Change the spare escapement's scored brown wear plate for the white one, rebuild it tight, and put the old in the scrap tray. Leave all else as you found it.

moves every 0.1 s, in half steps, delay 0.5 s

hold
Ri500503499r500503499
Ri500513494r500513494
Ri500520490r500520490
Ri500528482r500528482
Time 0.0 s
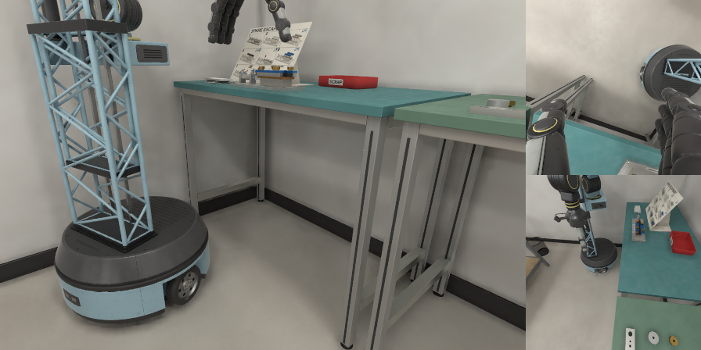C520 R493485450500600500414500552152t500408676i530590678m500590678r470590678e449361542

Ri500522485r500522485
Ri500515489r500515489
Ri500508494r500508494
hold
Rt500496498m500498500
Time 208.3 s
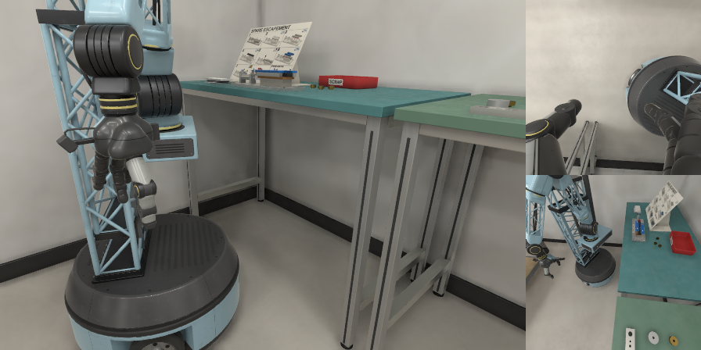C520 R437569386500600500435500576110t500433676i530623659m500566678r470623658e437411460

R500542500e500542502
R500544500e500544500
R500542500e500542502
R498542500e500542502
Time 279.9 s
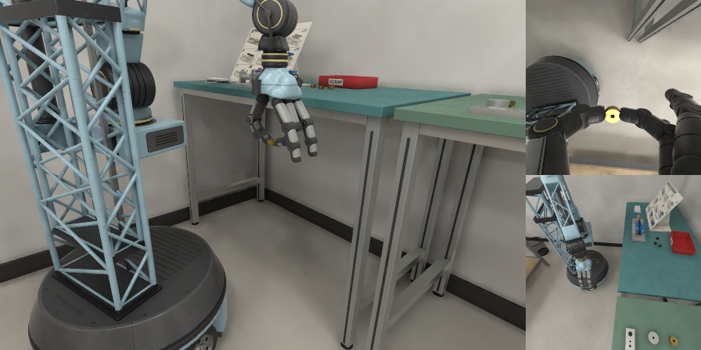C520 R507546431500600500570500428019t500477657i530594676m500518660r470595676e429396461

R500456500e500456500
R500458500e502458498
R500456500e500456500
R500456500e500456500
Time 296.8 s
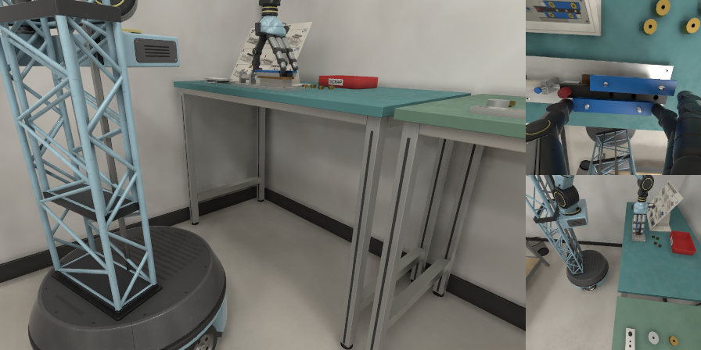C520 R507505564500600501564501423134t500419677i530607670m500577679r470608670e458350504

R542444502500498500500i500497501r500496501
R582464503500496500500
R614488502i500497501e564532496
R628496503500496500500i500497501
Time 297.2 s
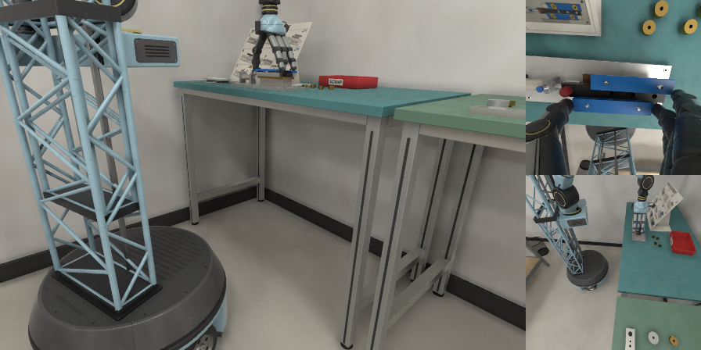C520 R508502564500600501564500423134t500419677i530601674m500577679r470598675e456349503

R628502501500494500500
R624510503500494500500
R610534504
R582564503500498498500e570560513
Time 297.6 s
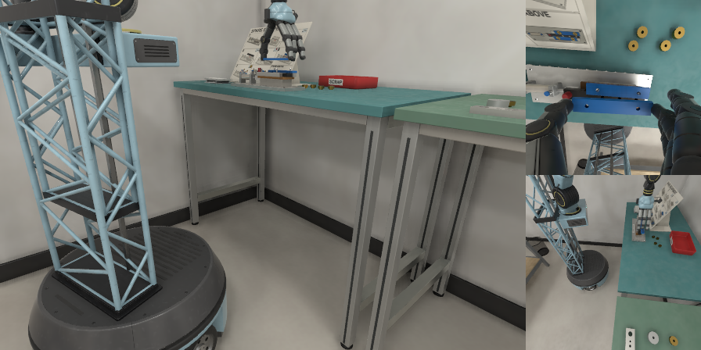C520 R519494564500600501566500425134t500419676i530598675m500576679r470595676e456348502

R546584502e560556512
R520588501
R504572500
R496550500
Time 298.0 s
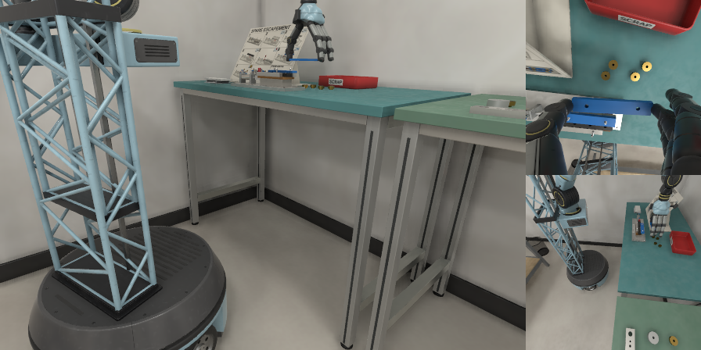C520 R545495565499600500568501427134t500419676i530595676m500576679r470594676e472358502

R496528500
R496514500
R498506500
hold
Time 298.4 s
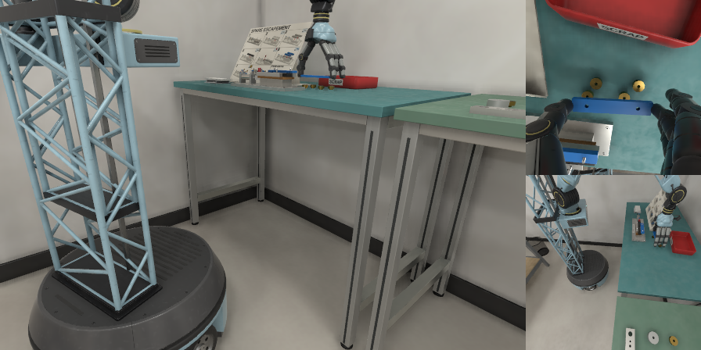C520 R554512565499600500569501427134t500419676i530595676m500576679r470594676e485370505

hold
Rt500511502m500484502
Rt500504501m500495501
Rt500499500m500501500
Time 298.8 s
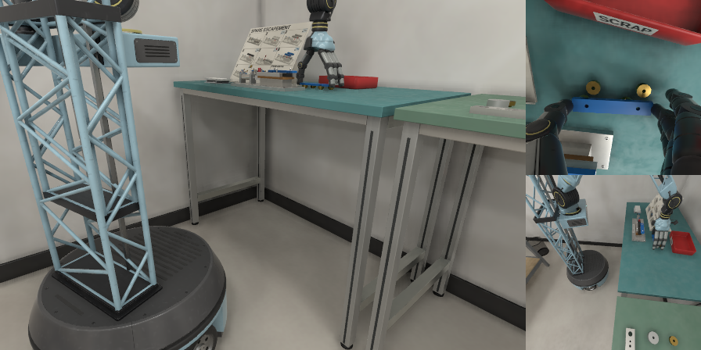C520 R554518565500600500569500427134t500419676i530595676m500576679r470594676e488373507

hold
Rt500499500
Rt500499500m500500501
Rt500497501i500502499m500503501r500502499
Rt500494500i500511494m500508500r500511495
Ri500519489r500520489
Rt500497500i500520488m500505499
Ri500518488r500516489
Ri500511492r500512491
Ri500508494r500510493
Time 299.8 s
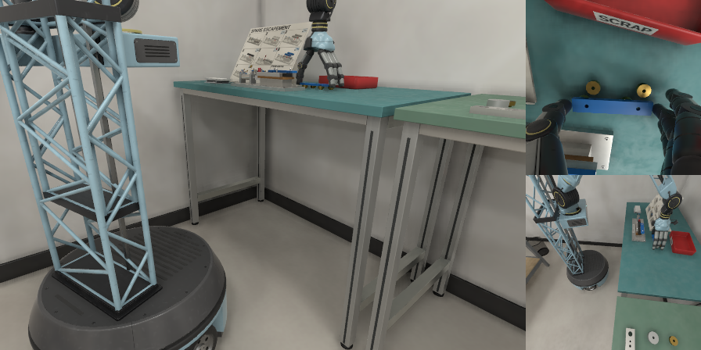C520 R554518565500600500569500427142t500415676i530596676m500580679r470595675e488373507

R500498500r500506495
R500494500r500503497
R500482500i500501499
R500466500
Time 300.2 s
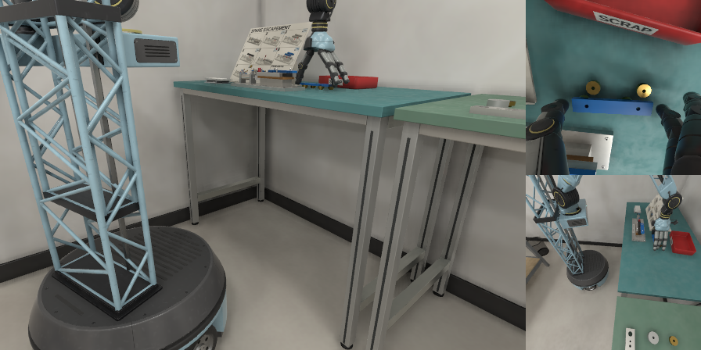C520 R554518565500600500569500427152t500410676i530620661m500587678r470618662e488373507

R500436500
R494410502e465460479
R470394501
R440400500500502500500
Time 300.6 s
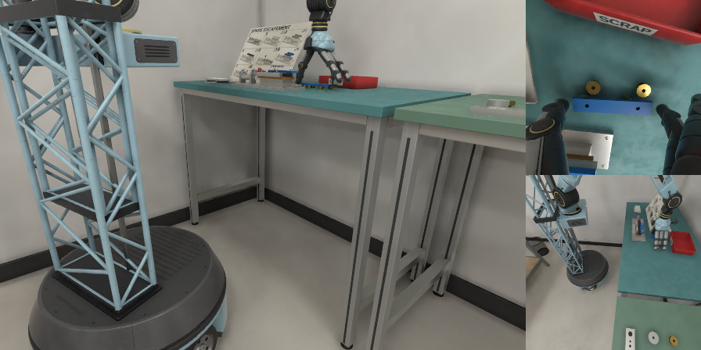C520 R554517565500600500569500427152t500411676i530624657m500587678r470623658e488373507

R404432502500506500500
R376470503500508502500
R376498503500508502500e432456495
R394510500500506502500e448470496
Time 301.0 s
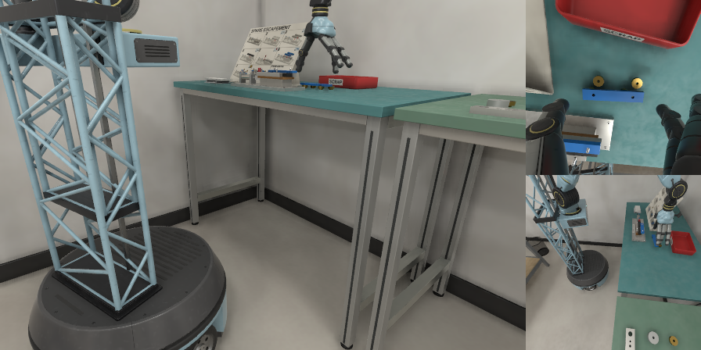C520 R553502565500600501569500427152t500411676i530624657m500587678r470624657e483367505

R436522500e478488501
R476530501e504504506
R498526500e516510507
R500516500
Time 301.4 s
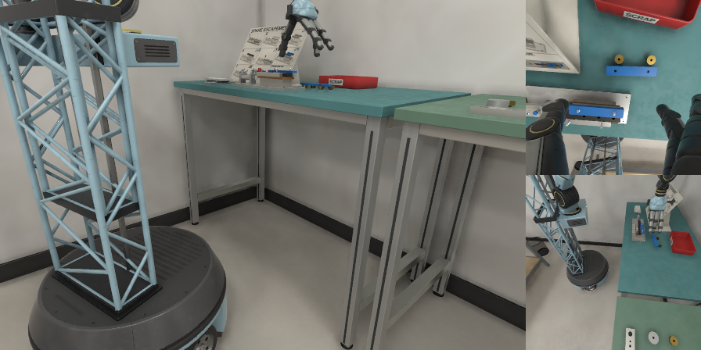C520 R529491566501600501565500424152t500411676i530625657m500587678r470624657e462352501

R498508500
R500506500
hold
hold
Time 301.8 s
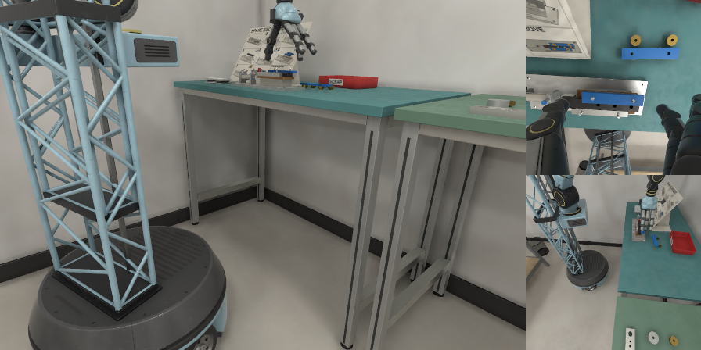C520 R521496565500600501564500423152t500411676i530624657m500587678r470624657e460351502

hold
hold
R500508500
R498518500500502500500
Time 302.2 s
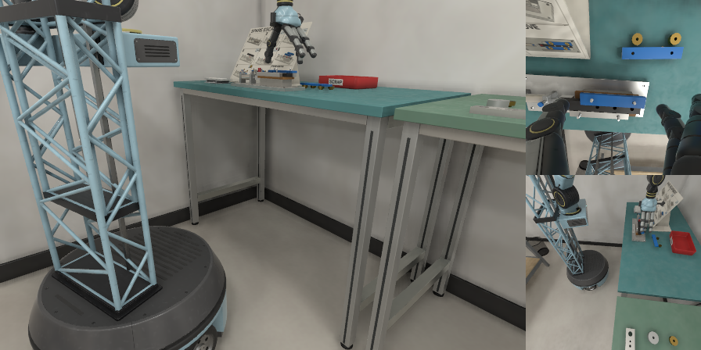C520 R521497565500600501564501423152t500411676i530624657m500587678r470624657e461351503

R498530500
R500536500
R500534498
R500524500
R500510500
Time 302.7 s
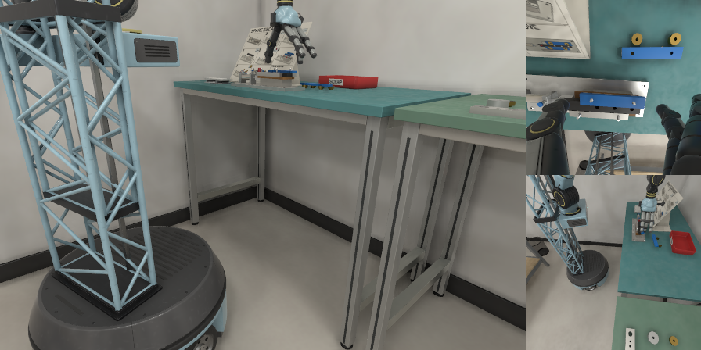C520 R521497565500600501564501423152t500411676i530625657m500587678r470624657e461351503

hold
hold
Rt500501500m500499500
R498500500t500504500m500495500
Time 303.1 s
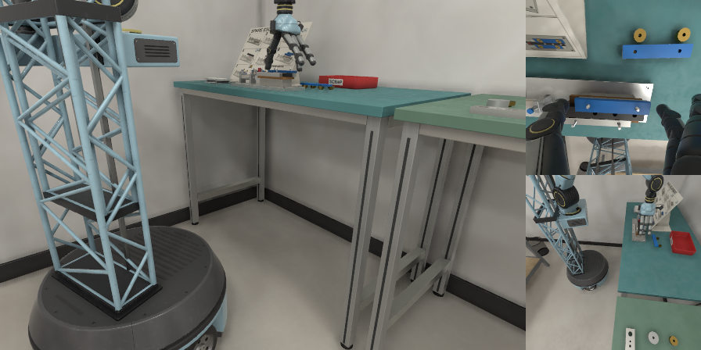C520 R521505565500600501563501423152t500411676i530624657m500587678r470624657e465354505

Rt500508500m500492500
Rt500510499m500490499
Rt500510499m500491499
Rt500503500m500501500
Rt500500502i500498502m500491503r500499502
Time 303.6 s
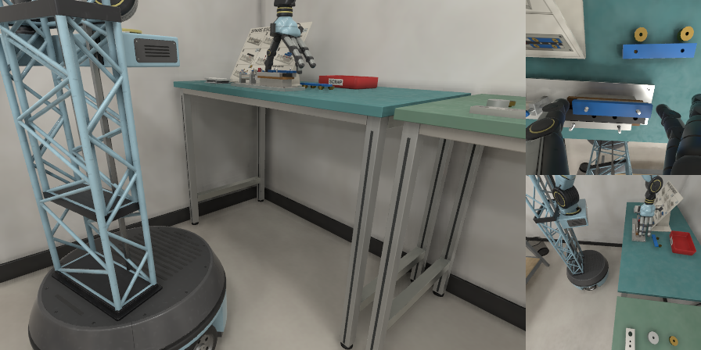C520 R521506565500600501563501423150t500412677i530624657m500585679r470624657e465354505

Rt500506503i500493506m500481504r500496504
Rt500511504m500474504r500493506
R500500500t500513503i500492506m500478503r500493506
Rt500516503i500492506m500477502r500492506
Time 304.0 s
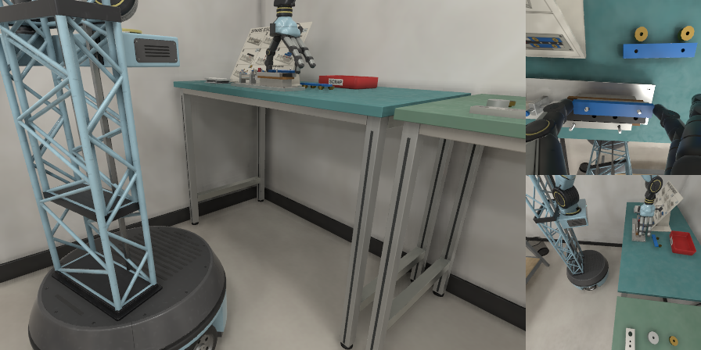C520 R521506565500600501563501423136t500419675i530624657m500579677r470624657e465354505

Ri500492506r500492506
Ri500492505r500492506
R500498500i500492505m500476502r500492505
R500488500i500492505r500492505
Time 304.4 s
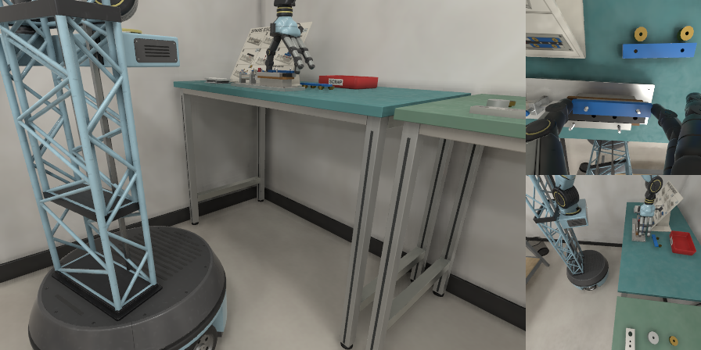C520 R521505565500600501563501423135t500418677i530619662m500576679r470620661e465354505

R502472500i500492505r500492505
R514450503i500492504r500492505
R534438505498498500500e493492484
R576454511498496500500
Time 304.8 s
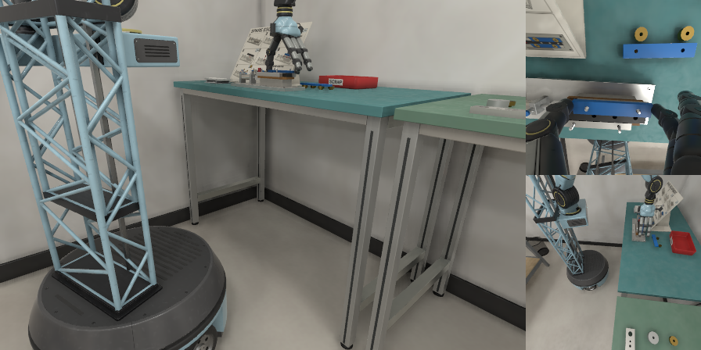C520 R521505565500600501563501423134t500419677i530609669m500576679r470611668e465354505

R613480516500494500500i500496501
R633502521500492502500
R631512521500492500500
R609540516500494498500e581570515
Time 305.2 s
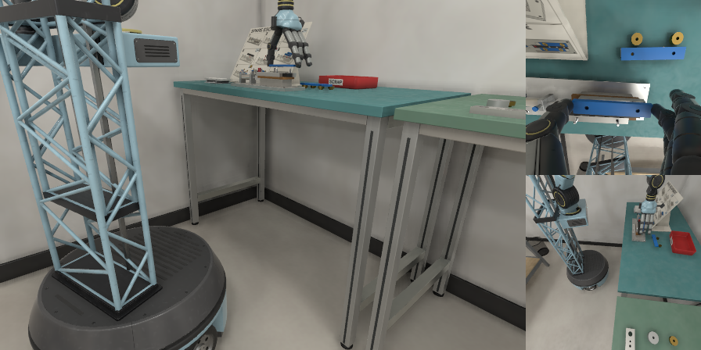C520 R524496566500600501564500423134t500419677i530598675m500576679r470601674e462352503

R582570511500496498500
R548592506
R518590505
R500570502
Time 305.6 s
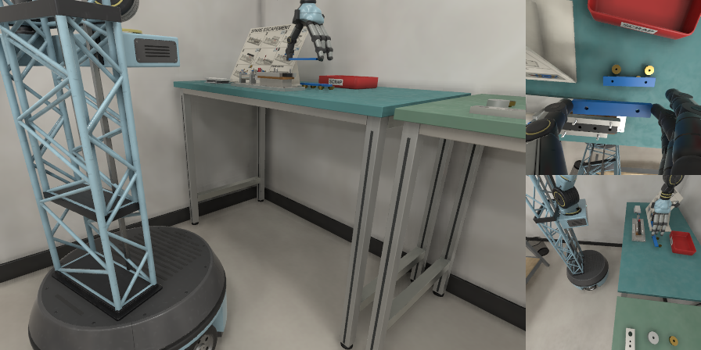C520 R546494569499600500567501426134t500418677i530595676m500575679r470599675e472359504

R498544500
R498522500
R498510500
hold
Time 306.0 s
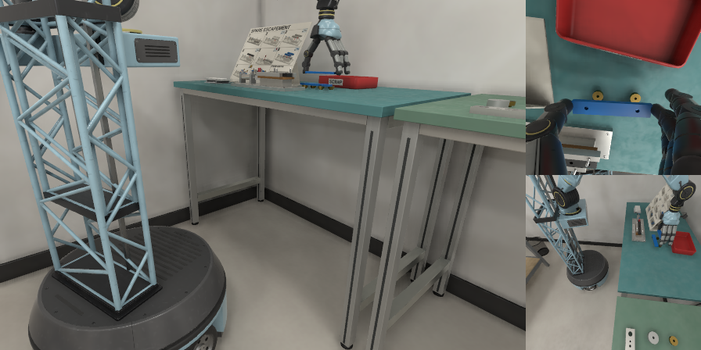C520 R561511571499600500569500428134t500418676i530594676m500575679r470599675e490376510

hold
Rt500512502m500483502
Rt500504501m500494501
Rt500499500m500501500
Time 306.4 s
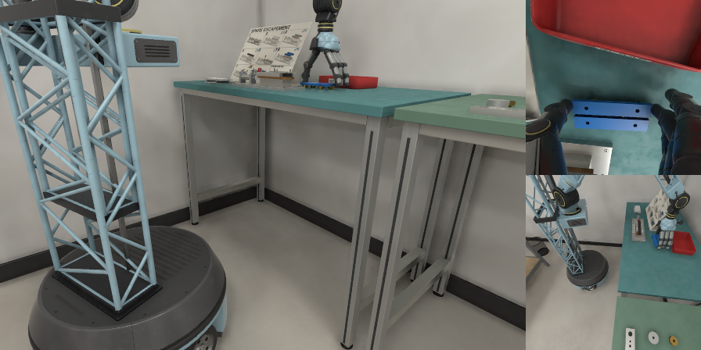C520 R561517571500600500569500428134t500418676i530594676m500575679r470599675e491378511

hold
Rt500499500
Rm500501500
Rt500497501i500502499m500503501r500502499
Rt500493500i500511495m500510500r500509494
Ri500516491m500508500r500514491
Rt500497500i500521488r500519487
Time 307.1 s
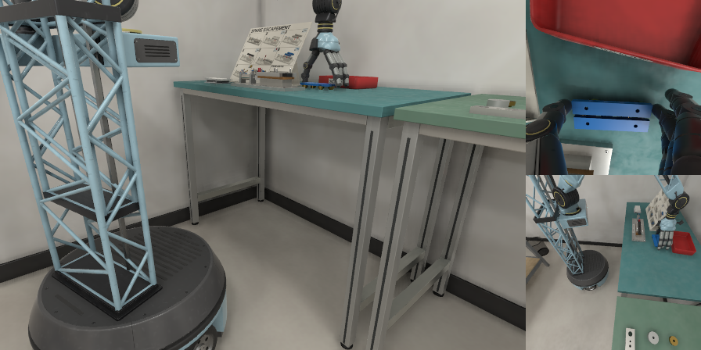C520 R561518571500600500569500428139t500416676i530594676m500577678r470599675e491378511

Ri500519487r500516489
Rt500502500i500514490r500511491
Ri500508493r500506495
R500498500r500504497
R500494500i500503498
R500484500
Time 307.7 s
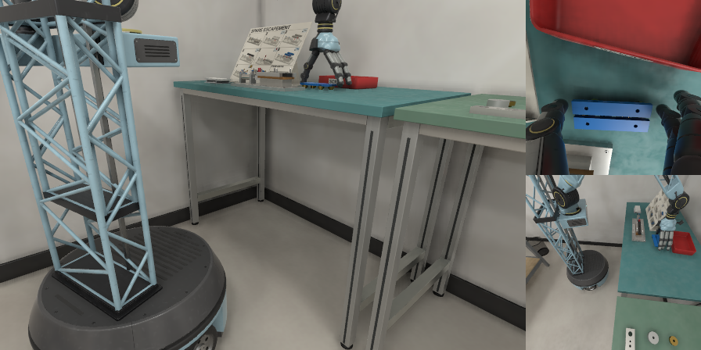C520 R561518571500600500569500428152t500409676i530613666m500587678r470615665e491378511

R500468500r500501499
R500440500e483474481
R496414498500502500500
R480400497500516500500
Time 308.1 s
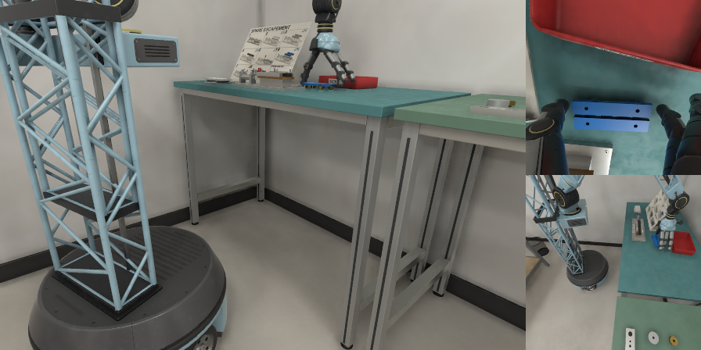C520 R561518571500600500569500428152t500411676i530623658m500587678r470624658e491378511

R460402496500536500500
R438430494500560502500
R422462491500578502500e428446507
R416486491500588502500e430452509
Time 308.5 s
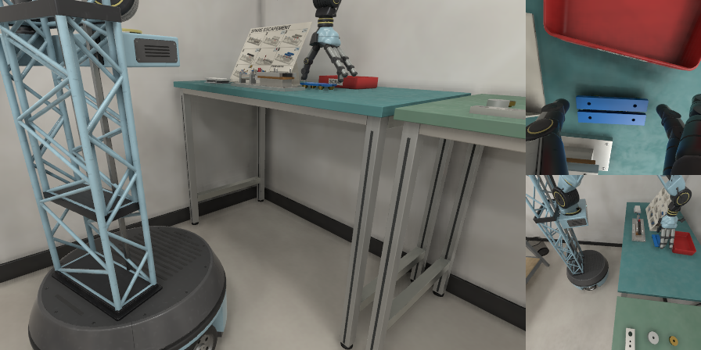C520 R561511571500600500569500428152t500411676i530625657m500587678r470623659e489375509

R414494491500588502500e431458513
R414498491500586502500e431462515
R414500491498586502500e433466513
R414500489498586502500
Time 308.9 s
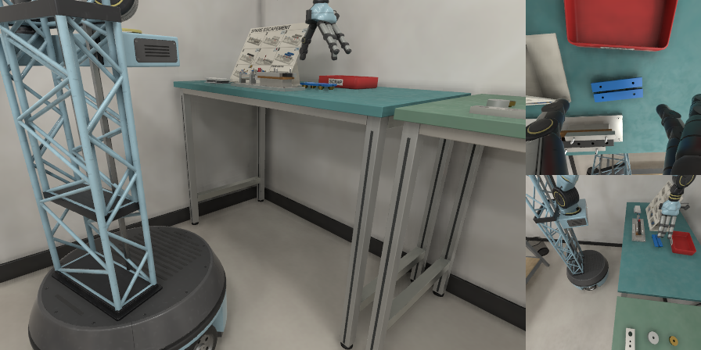C520 R553492570501600501549500413152t500411676i530625657m500587678r470623658e476363508

R432500491500570500500
R458502494500542500500
R478504497498522502500
R484504497498516502500
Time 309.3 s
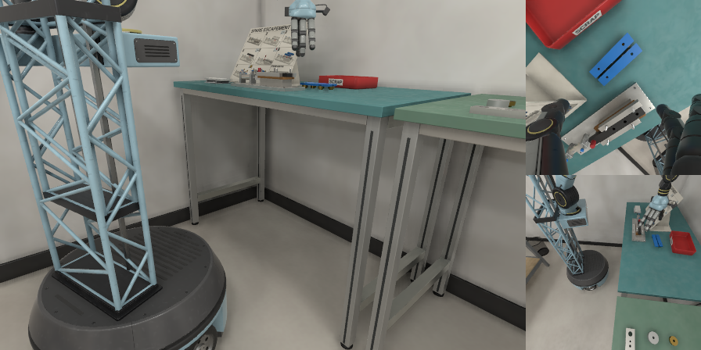C520 R533490568501600501480501402152t500411676i530625657m500587678r470623658e458352511

R482502497500516502500
R480502497500516500500
R482504497500516500500e484496511
R482504499500516500500e473496525
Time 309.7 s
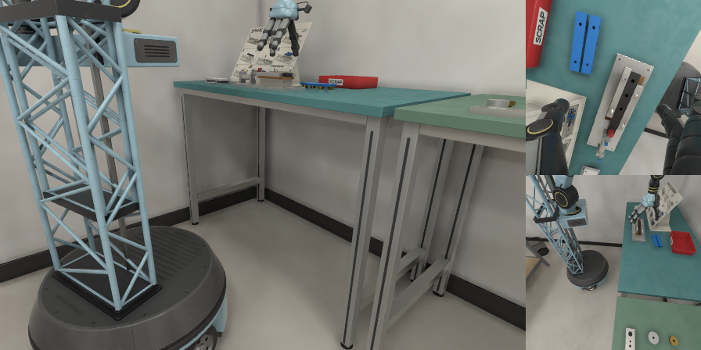C520 R521491567501600501442501419152t500411676i530625657m500587678r470623658e450348512

R480502499500516500500e465496535
R482504499500516500500e465498537
R488514498e477504535
R494524498e491510534
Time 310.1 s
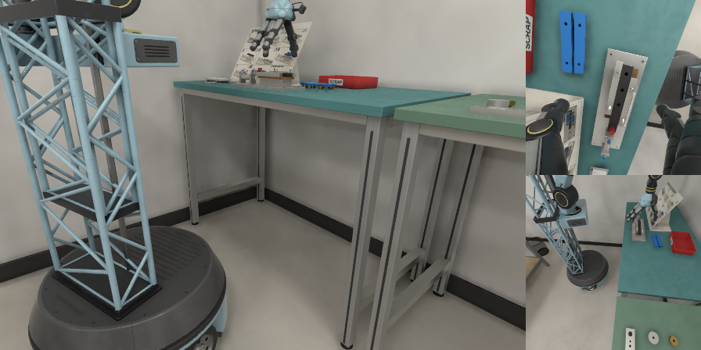C520 R518491566501600500432501427152t500411676i530625657m500587678r470623658e448347512

R498522500498500500500e497510528
R500516500e499508520
R500508500e497506516
R500506500e496504512
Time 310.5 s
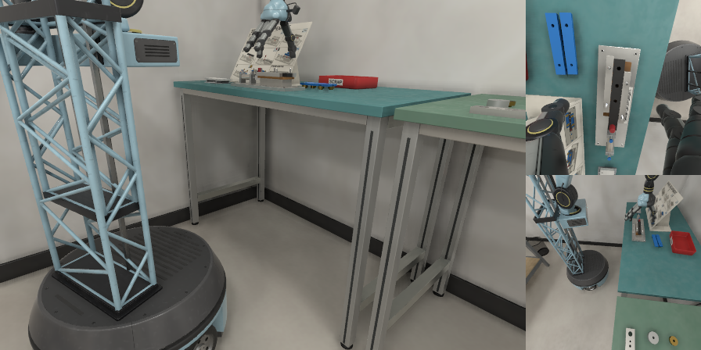C520 R514492566501600501423501436152t500411676i530625657m500587678r470623658e440347520

Re498502508
hold
hold
hold
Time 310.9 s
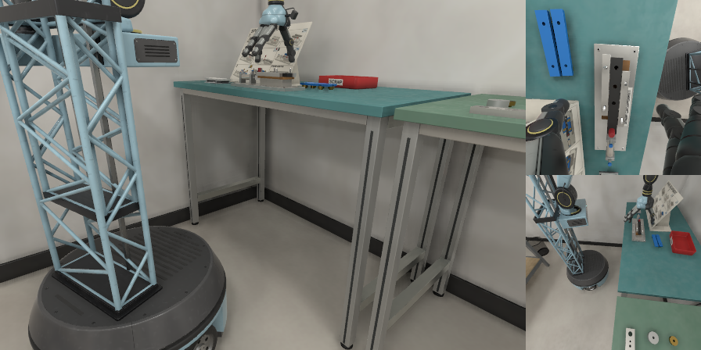C520 R513497566501600500423500436152t500411676i530625657m500587678r470623658e440348525

Rt500499500i500498502r500500499
Rt500498500i500490508m500501500r500493506
Rt500497500i500479515m500503500r500481513
Rt500497500i500475517m500503500r500474516
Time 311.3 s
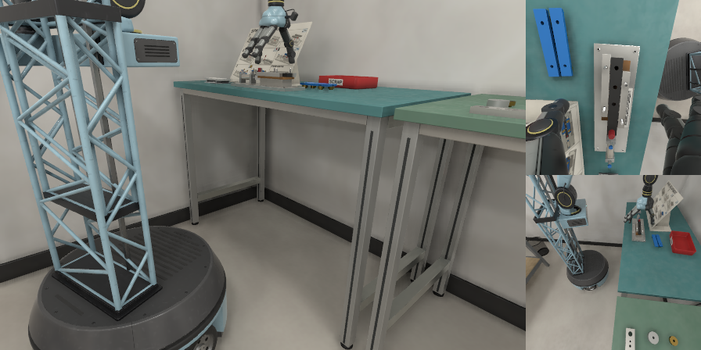C520 R513497566501600500423500436152t500411676i530625657m500587678r470623658e439348526

Ri500475514r500477513
Ri500483508m500501500r500484507
hold
hold
hold
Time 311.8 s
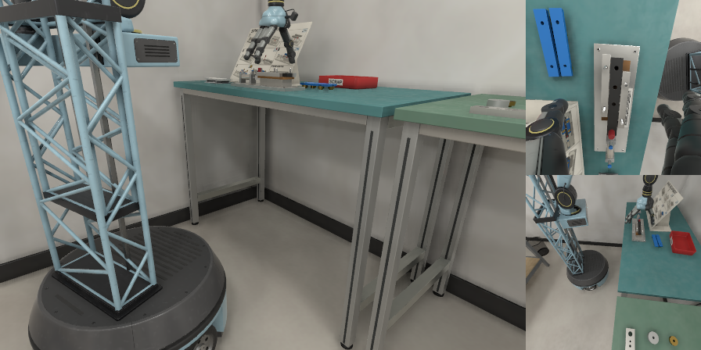C520 R513497566501600500423500436152t500409676i530612667m500589678r470611668e439348526

R500506500t500504500i500496500m500496500r500497500
R498512498t500507500i500493500m500493500r500493500e497506514
R498516498t500510500i500490500m500490500r500490500e497508520
R498516500t500511500i500490500m500490500r500490500e497508520
R500516500t500509500i500490500m500490500r500490500e499508518
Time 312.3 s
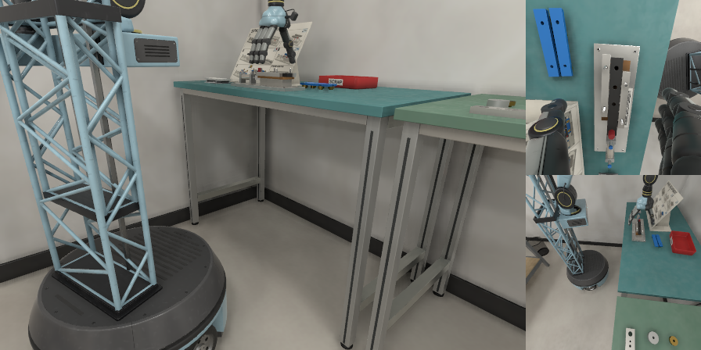C520 R513497566501600500423500436152t500407676i530590678m500591678r470590678e439348526

R500516500t500508500i500490500m500489500r500490500e499508518
R498516500t500506500i500489500m500489500r500489500e499508518
R498516500t500506500i500489500m500489500r500489500e499508518
R500516498t500507499i500489500m500489500r500488500
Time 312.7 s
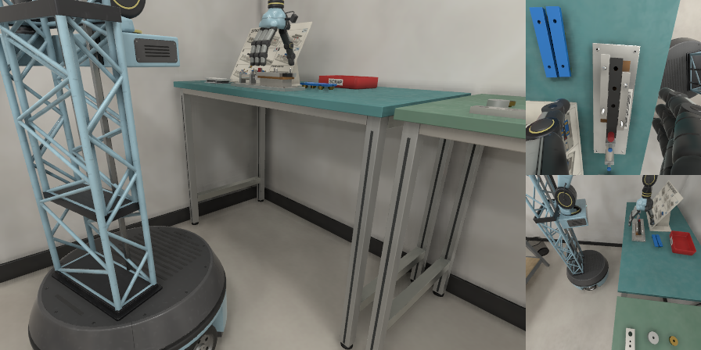C520 R513499566500600500423500436143t500415676i530582678m500582678r470581678e439350529

R500516500t500507499i500489500m500489500r500488500
R500518500t500508499i500488500m500489500r500488500
R500518500t500509500i500488500m500489500r500489500
R500516500t500510500i500489500m500489500r500490500
